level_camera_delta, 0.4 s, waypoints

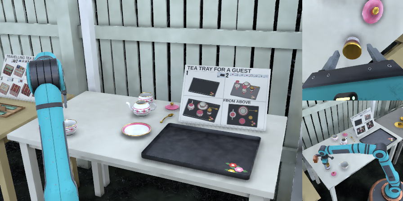R -525 648 1611, 0 100 0, -91 0 -41, 85. Camera 720, -1 36 93, 100 4 0

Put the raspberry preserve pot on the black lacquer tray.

R500505500500500500464
